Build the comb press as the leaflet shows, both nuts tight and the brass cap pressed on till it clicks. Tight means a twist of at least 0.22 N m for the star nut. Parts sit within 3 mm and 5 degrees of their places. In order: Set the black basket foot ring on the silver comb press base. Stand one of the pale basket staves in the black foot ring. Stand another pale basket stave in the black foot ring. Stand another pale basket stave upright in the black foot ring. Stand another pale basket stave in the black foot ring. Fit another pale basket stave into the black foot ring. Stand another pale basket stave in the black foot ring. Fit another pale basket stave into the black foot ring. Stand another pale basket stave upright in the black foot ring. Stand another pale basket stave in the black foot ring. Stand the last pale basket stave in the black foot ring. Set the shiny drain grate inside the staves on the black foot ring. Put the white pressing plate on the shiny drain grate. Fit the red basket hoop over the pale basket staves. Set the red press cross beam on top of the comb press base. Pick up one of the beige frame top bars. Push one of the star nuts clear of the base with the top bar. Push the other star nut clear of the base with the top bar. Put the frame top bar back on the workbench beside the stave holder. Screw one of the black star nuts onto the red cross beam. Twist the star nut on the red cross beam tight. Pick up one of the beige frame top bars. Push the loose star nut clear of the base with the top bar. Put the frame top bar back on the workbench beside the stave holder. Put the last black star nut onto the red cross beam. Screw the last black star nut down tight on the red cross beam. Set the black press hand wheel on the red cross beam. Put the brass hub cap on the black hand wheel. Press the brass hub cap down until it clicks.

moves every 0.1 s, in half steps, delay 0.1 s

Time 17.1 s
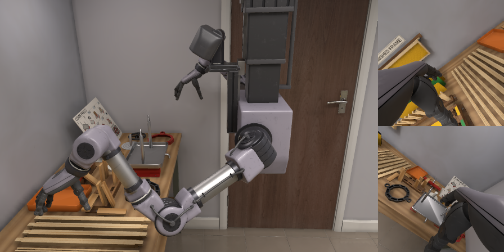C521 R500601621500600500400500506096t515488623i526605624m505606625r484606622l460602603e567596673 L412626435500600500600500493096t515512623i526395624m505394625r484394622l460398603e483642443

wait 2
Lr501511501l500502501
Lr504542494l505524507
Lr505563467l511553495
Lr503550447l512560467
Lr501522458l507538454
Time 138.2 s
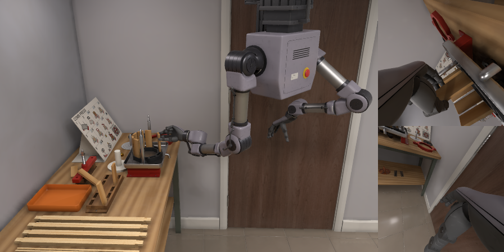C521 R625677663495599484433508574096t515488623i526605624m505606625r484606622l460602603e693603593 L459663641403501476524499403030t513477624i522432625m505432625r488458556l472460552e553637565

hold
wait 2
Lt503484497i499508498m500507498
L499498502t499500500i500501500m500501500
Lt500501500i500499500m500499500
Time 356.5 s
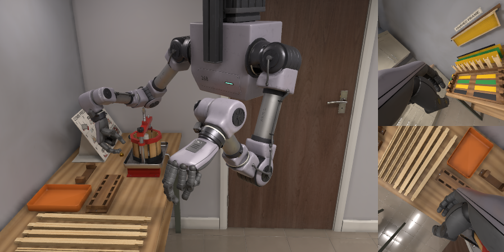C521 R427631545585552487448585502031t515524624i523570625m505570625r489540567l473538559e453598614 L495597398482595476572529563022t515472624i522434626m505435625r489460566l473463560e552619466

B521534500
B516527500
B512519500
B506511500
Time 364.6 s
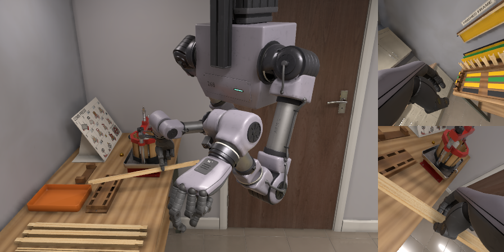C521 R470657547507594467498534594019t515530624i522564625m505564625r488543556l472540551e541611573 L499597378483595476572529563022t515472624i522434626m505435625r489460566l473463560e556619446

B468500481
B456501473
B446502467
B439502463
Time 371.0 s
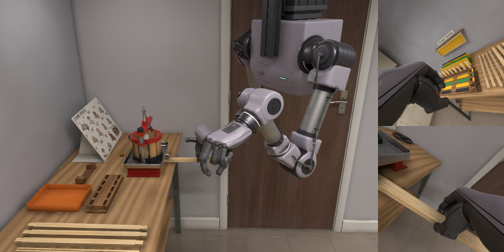C521 R508694638492600500505500600019t515530624i522564625m505564625r488543556l472540551e586614631 L516597430477595481586529542022t515472624i522434626m505435625r489460566l473463560e589619480

R445500503
R445498503
R446498505
R450498503
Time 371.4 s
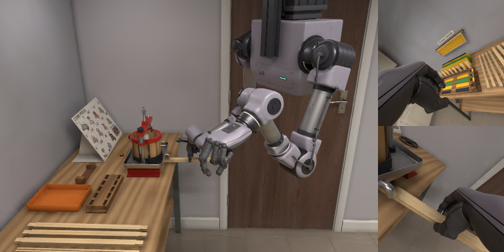C521 R498694638492600500505500600019t515530624i522564625m505564625r488543556l472540551e576616630 L516597430477595481586529542022t515472624i522434626m505435625r489460566l473463560e589619480

R456500502
R462500501
R470498503
R476498502
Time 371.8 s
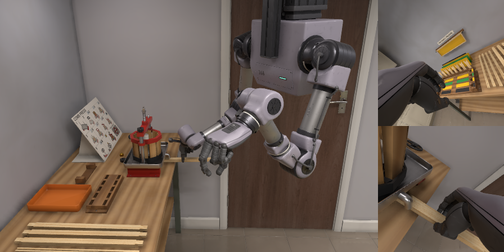C521 R488694639492600500505500600019t515530624i522564625m505564625r488543556l472540551e567618628 L516597430477595481586529542022t515472624i522434626m505435625r489460566l473463560e589619480

R484500501
R492500501
R497500500
hold
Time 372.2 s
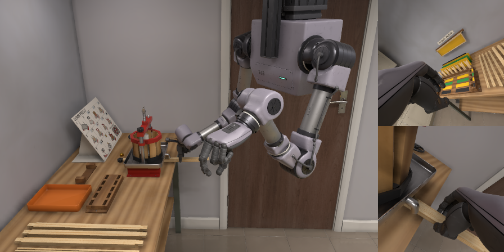C521 R485694640492600500505500600019t515530624i522564625m505564625r488543556l472540551e564618628 L516597430477595481586529542022t515472624i522434626m505435625r489460566l473463560e589619480

hold
R522500497
R550498497
R581500496
R599500495
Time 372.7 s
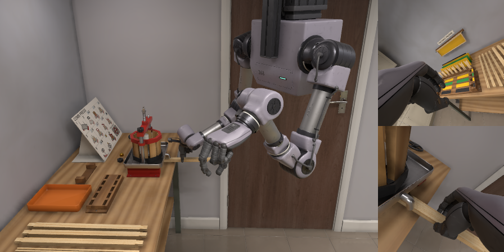C521 R490694639492600500505500600019t515530624i522564625m505564625r488543556l472540551e568618628 L516597430477595481586529542022t515472624i522434626m505435625r489460566l473463560e589619480

R610500493
R612498494
R612498494
R613500493
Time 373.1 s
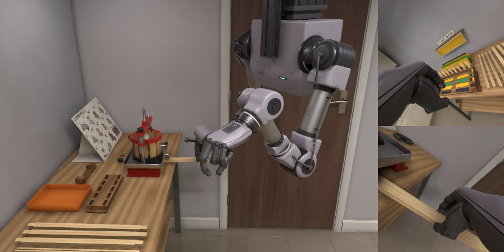C521 R512693638491600500505500600019t515530624i522564625m505564625r488543556l472540551e588613631 L516597430477596482586529542022t515472624i522434626m505435625r489460566l473463560e589619480

R615500494
R612500494
R609498495
R605494494
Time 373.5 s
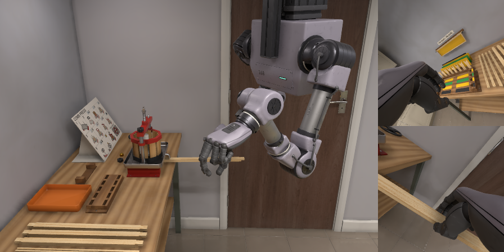C521 R536693636491600500505500600019t515530624i522564625m505564625r488543556l472540551e607605628 L516597430477596481586529542022t515472624i522434626m505435625r489460566l473463560e589619480

R590476493
R573454490
R542436481
R525428471
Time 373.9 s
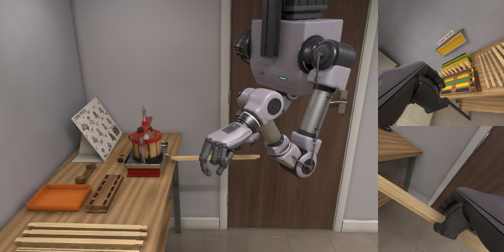C521 R555688634491600500505500600019t515530624i522564625m505564625r488543556l472540551e623595624 L516597430477596481586529542022t515472624i522434626m505435625r489460566l473463560e589619480

R510436470
R504452478
R501476488
hold
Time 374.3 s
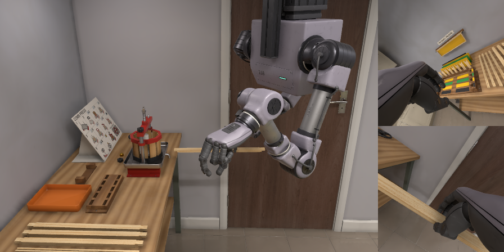C521 R558675629492600500505500600019t515530624i522564625m505564625r488543556l472540551e631589617 L516597430477595481586529542022t515472624i522434626m505435625r489460566l473463560e589619480

hold
hold
hold
hold
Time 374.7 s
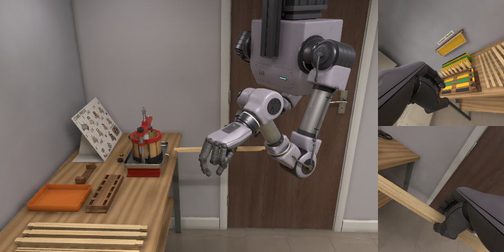C521 R558674628492600500505500600019t515530624i522564625m505564625r488543556l472540551e632588616 L516597430477595481586529542022t515472624i522434626m505435625r489460566l473463560e589619480

hold
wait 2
R498490499
R498476499500502497500
R499458502498504493500
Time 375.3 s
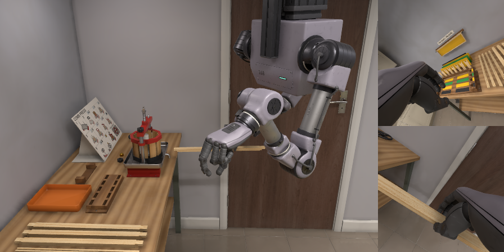C521 R558673628492600500505500600019t515530624i522564625m505564625r488543556l472540551e632588616 L516597430477595481586529542022t515472624i522434626m505435625r489460566l473463560e589619480

R498446503497504490500
R499452502497504490500
R498466499
R498484499500500497500
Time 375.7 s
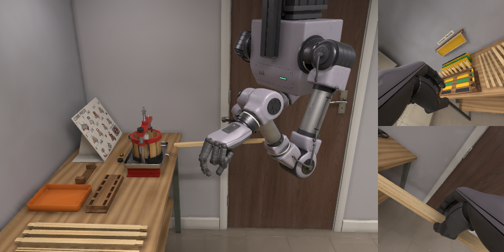C521 R558663628498600498508502600019t515530624i522564625m505564625r488543556l472540551e632587617 L516597430477595481586529542022t515472624i522434626m505435625r489460566l473463560e589619480

R500494500
hold
hold
B501500501
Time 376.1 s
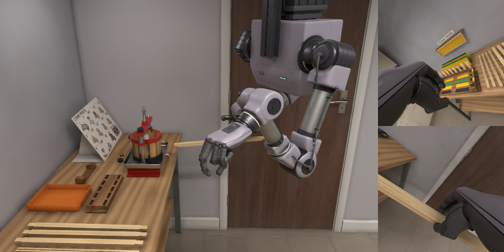C521 R558662628499600498508502600019t515530624i522564625m505564625r488543556l472540551e632587617 L516597430477595481586529542022t515472624i522434626m505435625r489460566l473463560e589619480

B507502504
B518505511
B531509519
B542513526
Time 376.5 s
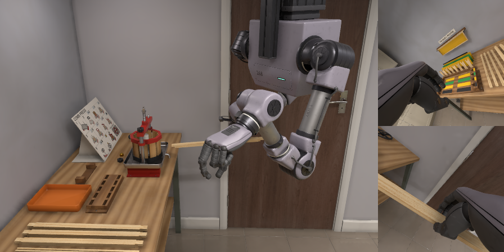C521 R553662625499600498506502600019t515530624i522564625m505564625r488543556l472540551e629587616 L515597425477595481585529543022t515472624i522434626m505435625r489460566l473463560e587619478

B552516532
B557518536
B561520539
B563520540
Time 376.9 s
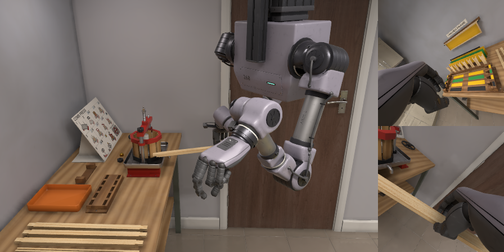C521 R529662604499600498496502600019t515530624i522564625m505564625r488543556l472540551e608587603 L511597402479595479581529551022t515472624i522434626m505435625r489460566l473463560e579619463

B561519538
B555517535
B547515530
B537512524
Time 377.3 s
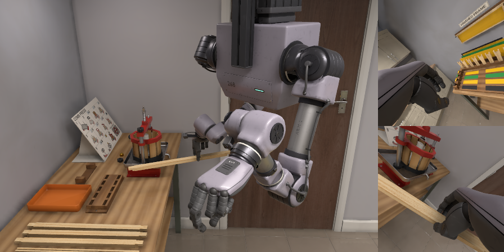C521 R508662580499600498487502599019t515530624i522564625m505564625r488543556l472540551e583587585 L509597377481595477575529559022t515472624i522434626m505435625r489460566l473463560e570619442

B525508516
B513504508
hold
hold
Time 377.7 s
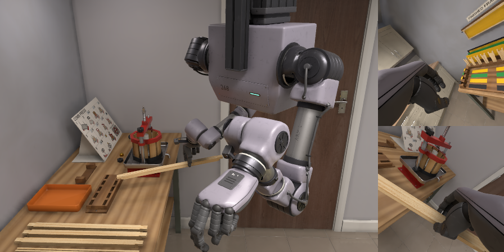C521 R497662567499600498481502598019t515530624i522564625m505564625r488543556l472540551e572587576 L509597364482595476572529563022t515472624i522434626m505435625r489460566l473463560e566619432

hold
hold
hold
R487504490
R471508478497502500500
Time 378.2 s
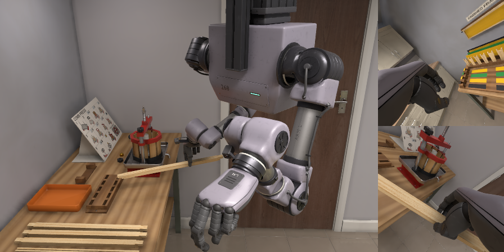C521 R498662567499600498482502598019t515530624i522564625m505564625r488543556l472540551e573587576 L509597365483595476572529563022t515472624i522434626m505435625r489460566l473463560e566619432

R447514460497504500500
R429518449499504502500
R416522439499502502500
R413522439
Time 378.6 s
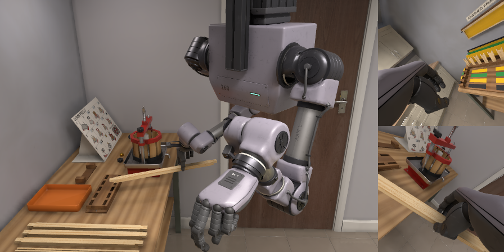C521 R488665560499600497483503599019t515530624i522564625m505564625r488543556l472540551e564598573 L509597365483595476572529563022t515472624i522434626m505435625r489460566l473463560e566619432

R411522438500500503500
R414520438
R415520436500502503500
R414522435499504504500
